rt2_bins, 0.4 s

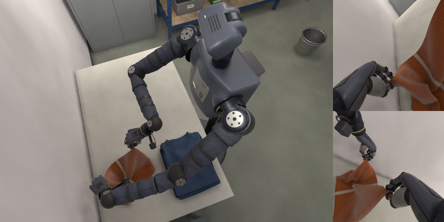R 505 63 1066, 19 9 -98, 96 -22 16, 0, tips 13 47 121, 23 55 125, 4 56 124, -12 50 122, -28 53 109. L 717 194 1011, 18 2 -98, -38 93 -5, 1, tips 20 -43 122, 28 -59 126, 4 -59 125, -12 -52 122, -28 -55 109. Base. Camera 407 415 2113, -12 -42 -90, -94 35 -4

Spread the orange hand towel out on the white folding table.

0 124 99 145 123 127 131 255 128 128 128 128 128 128 128 128 128 128 128 128 128 128 128 116 124 155 123 129 140 255 128 128 128 128 128 128 128 128 128 128 128 128 128 128 128 128 128 128
